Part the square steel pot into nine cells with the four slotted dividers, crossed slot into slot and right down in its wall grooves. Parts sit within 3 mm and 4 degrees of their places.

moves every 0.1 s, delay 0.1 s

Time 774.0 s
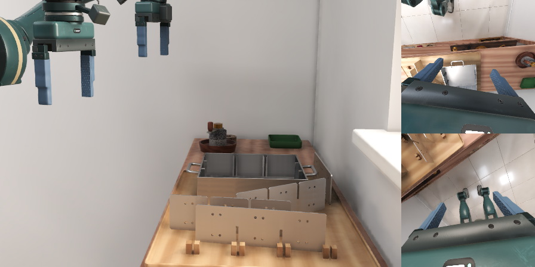C510 R444529480499600500462499408110e398485423 L472514596500600500538500592110e408477631

hold
B502502499
B509507495
B517514490
B526520485
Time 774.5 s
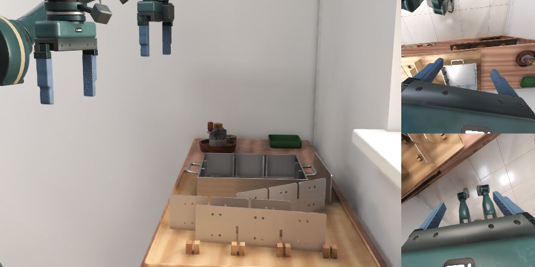C510 R447529480500600500461500408110e401485423 L477513596501600500539500592110e414477632

B533525481
B538530478
B541532476
B542533475
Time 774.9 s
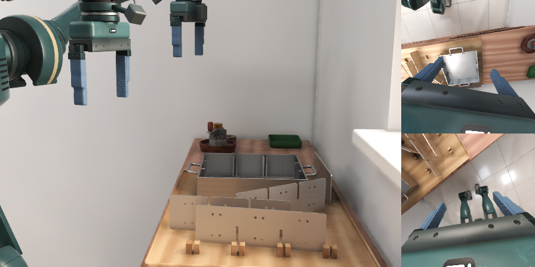C510 R464529479499600500455499411110e414485425 L502514593500600500545500589110e440477632

B542533475
B540531476
B535527479
B529522483
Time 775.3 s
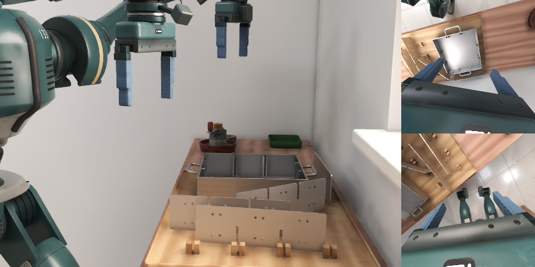C510 R483529476499600500449499414110e429485426 L528514587500600500551500586110e469477631

B521516488
B513510492
hold
hold
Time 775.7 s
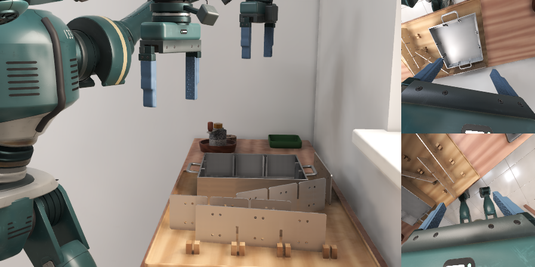C510 R489529475499600500446499416110e434485426 L537514584500600500554500584110e480477630

R497499499 B500500500
R493500496
R487501492
R475500486
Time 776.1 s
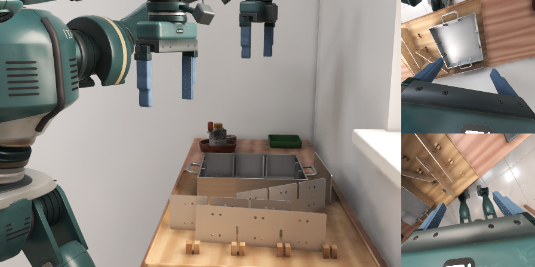C510 R486529473499600500446499416110e431485423 L537514584500600500554500584110e480478630

R465499481
R462499479
R462500479
R466500481
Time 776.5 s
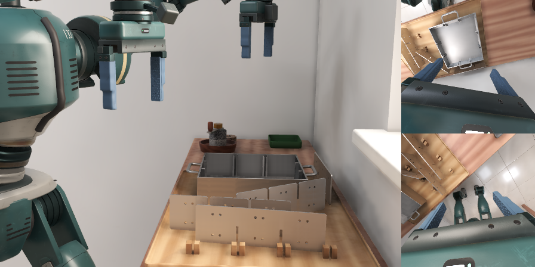C510 R470529465500600500446500416110e418487413 L537514584500600500554500584110e480478630

R471500484e473501485
R480500489
R487500493
R494500497
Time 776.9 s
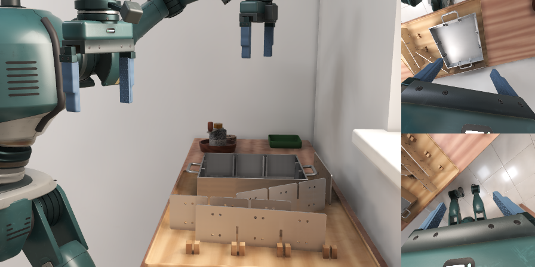C510 R461529460500600500446500416110e409487408 L537514584500600500554500584110e480478630

R498500499
hold
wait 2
L500503502499498500500
L501508504498496501500
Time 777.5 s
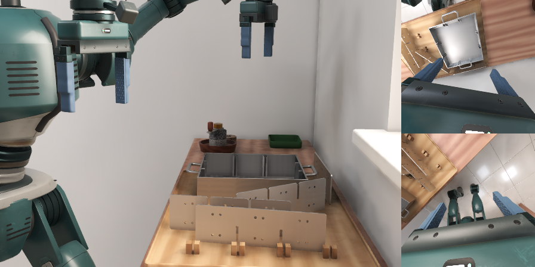C510 R460529459499600500446499416110e409488407 L537514584500600499553500585110e480478630

L501513507497494502500
L502519508496491503500
L501525507494489504500
L501531505493487505500
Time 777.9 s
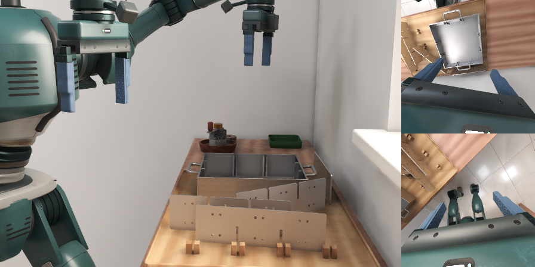C510 R460529459499600500446499416110e409488407 L538522588497600493541508591110e480486634

L502536500493487506500e505534509
L501540493493487507500e510539505
L501544484493487508500e512542502
L500545473494489509500e516543496
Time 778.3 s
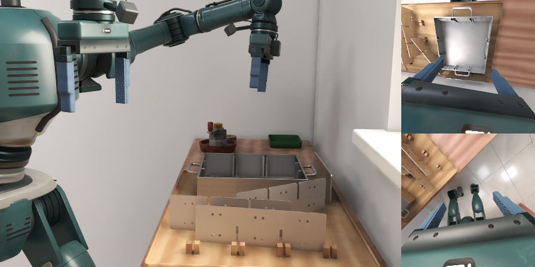C510 R460529459499600500446499416110e409488407 L538539585489597480521522595110e484502637

L498544462495491510500e521545490
L496542452496493510500e525544482
L494537442498495508500e527538475
L491530434500498506500e530531468
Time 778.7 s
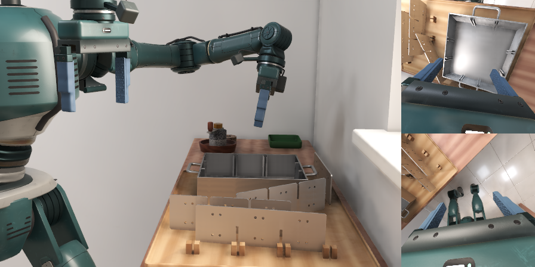C510 R460529460499600500446499416110e409487407 L537557565478594473507529595110e494521629

L488523431501500505500e531523463
L485516430503502503500e531516458
L483511431505503500500e530509454
L481506435506503497500e528501451
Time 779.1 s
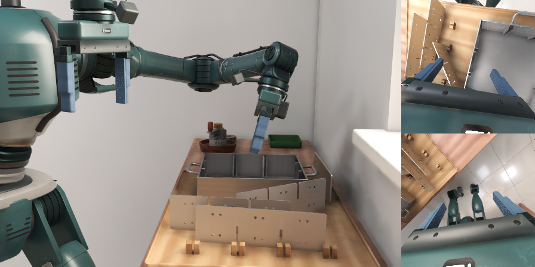C510 R460529459499600500446499416110e409487407 L530565535473594478508525597110e508528610

L480502441506503495500e524494453
L480499448507504493500e520489455
L481497455507504491500e516485458
L483497462506503490500e512482462
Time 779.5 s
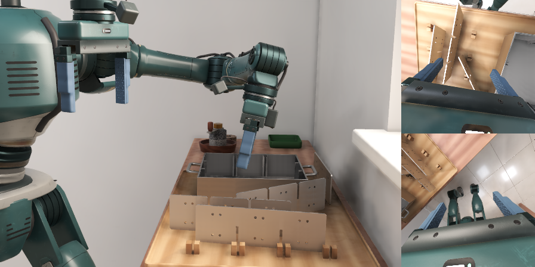C510 R460529459499600500446499416110e409487407 L522565512482598490515513598110e517524590

L486497469505502490500e509480465
L489497476505501491500e506481470
L491497482504501492500e503485476
L494497487503501493500e502486483
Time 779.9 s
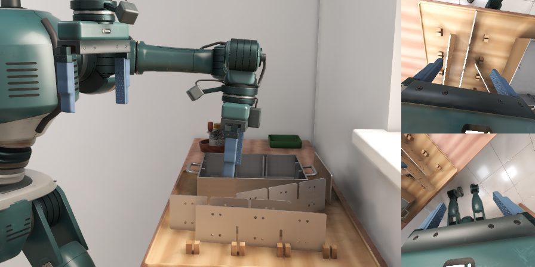C510 R460529459499600500446499416110e409487407 L517564501495600498518503598110e519516576

L496499492502501495500e501490488
L498499496
hold
L500500500500500500500
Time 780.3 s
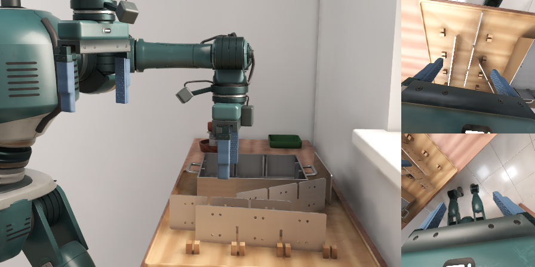C510 R460529459499600500446499416110e409488407 L515563498500600500519500598110e520514573

hold
hold
L501505501500500500460
L501509502500499500460
L501512502500499500460
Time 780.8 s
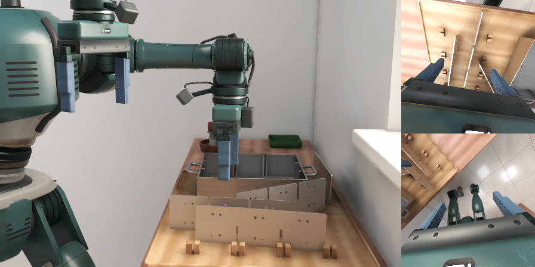C510 R460529459499600500446499416110e409488407 L516565499500600500518500598097e520514573

L500512502500499500460
L500512503500500500460
L501512503500500500460
L501512502500499500460
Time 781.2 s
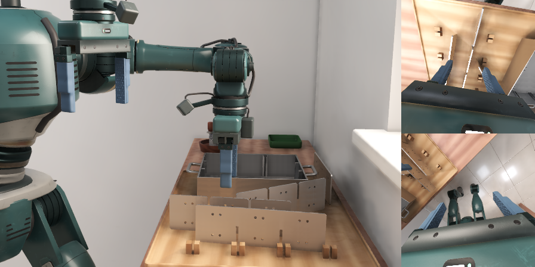C510 R460529459499600500446499416110e409488407 L516571500500600500518500598061e520517574

L501512502500499500463
L500513502
L500515501
L500519500
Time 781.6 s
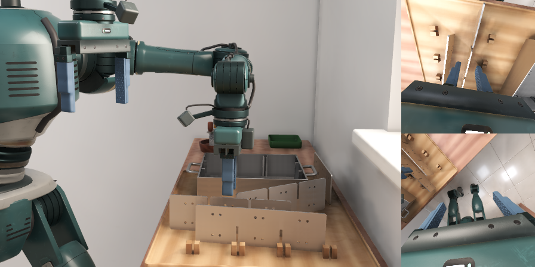C510 R460529459499600500446499416110e409488407 L516577500500600500517500599025e519520575

L500522500
L500521500
L500516500
L500509500
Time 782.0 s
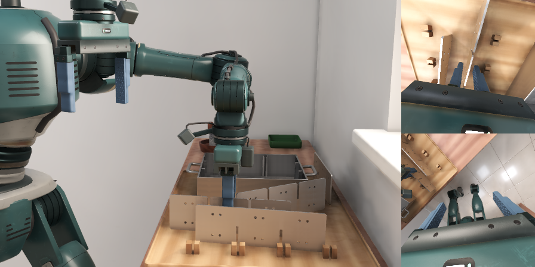C510 R460529459499600500446499416110e409488407 L516585500500600500517500599024e519524575

hold
hold
L500500500500500500476
hold
hold
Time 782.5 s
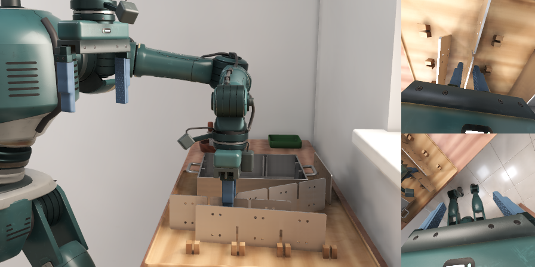C510 R460529459499600500446499416110e409488407 L516586500500600500517500599017e519524575

hold
hold
hold
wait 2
L500489500e501492501
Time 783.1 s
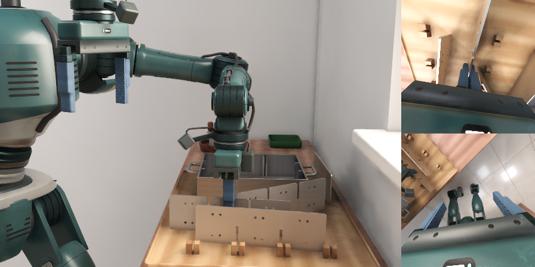C510 R460529459499600500446499416110e409488407 L516586500500600500517500599002e519524575

L500477501e502485501
L500463502500501500500
L501455505500503500500
L502454513500507500500
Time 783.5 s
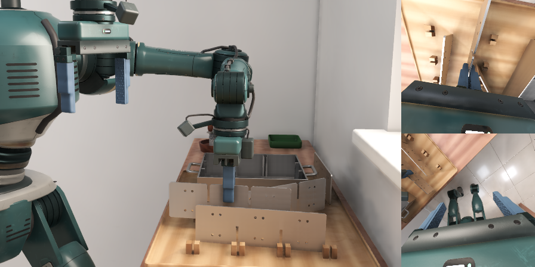C510 R460529459499600500446499416110e409488408 L516574501500600500518500598002e520517576

L502462521500512500500
L503473527500516500500
L503484530500517500500
L503493531501518500500
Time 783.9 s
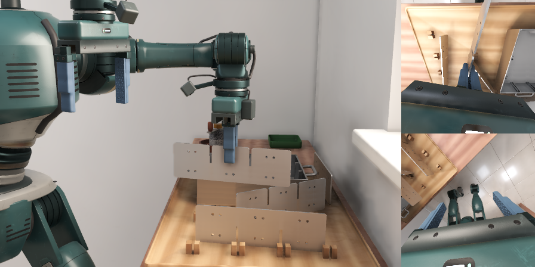C510 R460529459499600500446499416110e409488408 L517560511500600500537500593002e518512587

L503498530501518500500
L503500530500518500500
L503501531500518500500e489498531
L503501531500518500500
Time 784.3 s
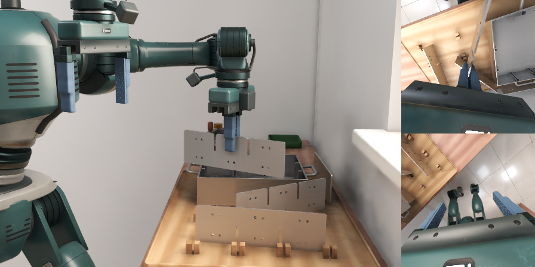C510 R460529459499600500446499416110e409488408 L519559524500600500560500580002e514512600

L503501530500518500500
L504502530501518500500
L504501531501518500500
L503501531500518500500
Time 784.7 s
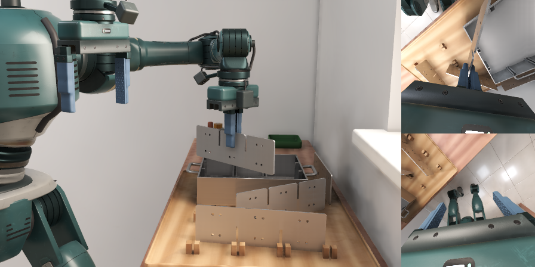C510 R460529459499600500446499416110e409488407 L520560537500600500580500561002e508513612

L503501531500518500500
L503501530500518500500
L503501530501518501500
L503501530501518500500
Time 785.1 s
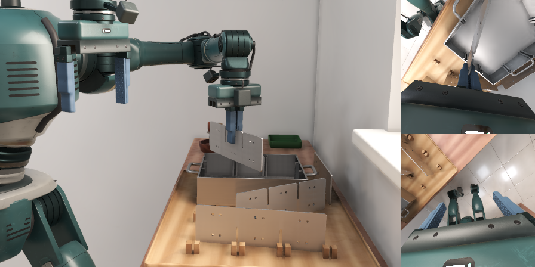C510 R460529459499600500446499416110e409488407 L522561550500600500593500537002e500513623

L503500530500518500500
L503500531500518500500
L503501530500518500500
L503503526500516500500
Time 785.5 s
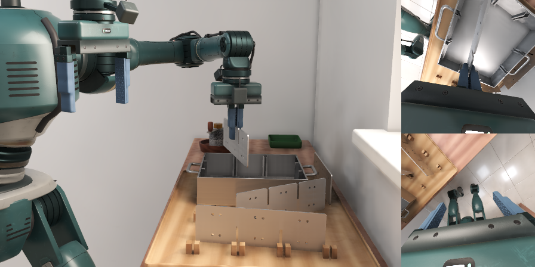C510 R460529459499600500446499416110e409488407 L523561564500600500599500511002e490513633

L502503522500513500500
L501504516501509500500
L501505510501505500500
L501504504500503500500
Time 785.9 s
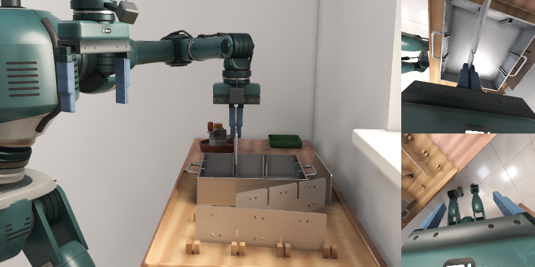C510 R460529459499600500446499416110e409488407 L524563572500600500600500494002e485512636

L500501501500501500500
hold
hold
hold
L499505499500499500500
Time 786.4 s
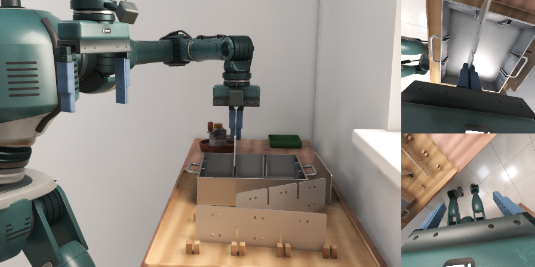C510 R460529459499600500446499416110e409488407 L524564573500600500600500492002e485512637

L499511498
L499513499
L499512499
L499511500
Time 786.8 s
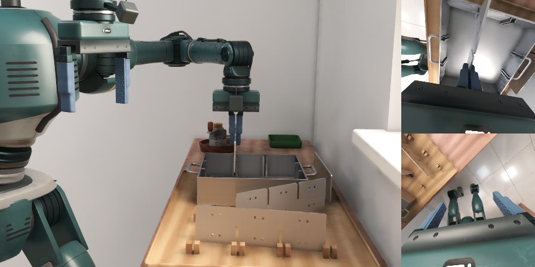C510 R460529459499600500446499416110e409488407 L524568572500600500600500493002e485512636

L500511500
L500514500
L500518500500499500500
L500520500
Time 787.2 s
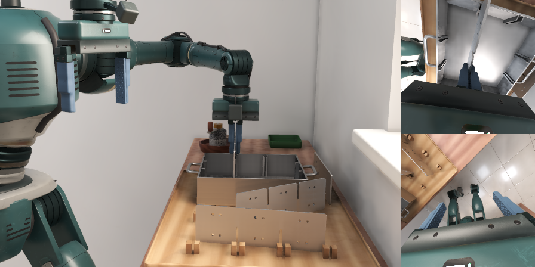C510 R460529459499600500446499416110e409488407 L524574572500600500600500493002e485513636

L500520500
L499518500
L499514500
L500510500
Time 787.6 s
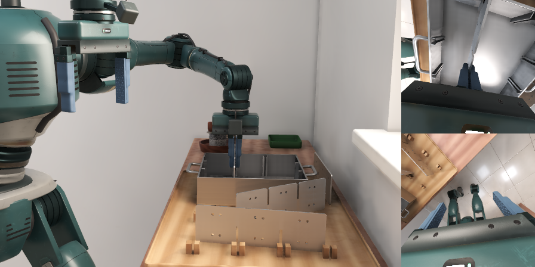C510 R460529459499600500446499416110e409488407 L524582572500600500600500493002e486513636

L500507500
L500504500
L499502500500500500500
hold
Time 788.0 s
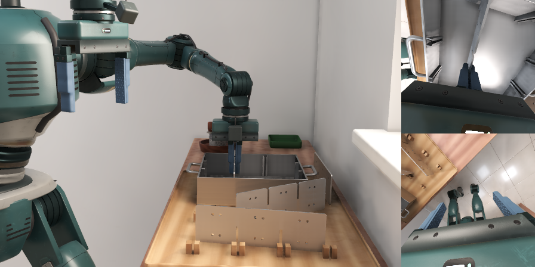C510 R460529459499600500446499416110e409488407 L524585572500600500600500493002e487514635

hold
L500500500
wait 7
L500500500500500500512
hold
hold
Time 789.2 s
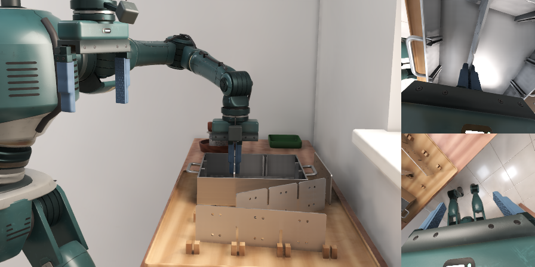C510 R460529459499600500446499416110e409488407 L524585572500600500600500493008e487514635

hold
hold
hold
L500490500500500500509
L500479500
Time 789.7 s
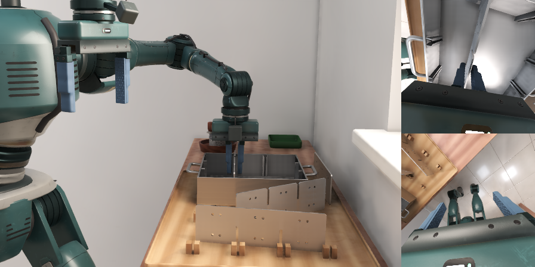C510 R460529459499600500446499416110e409488407 L524584572500600500600500493016e486513636

L501465498500501500500
L503456493500504500500
L507459484500510500500
L511470476500515500500
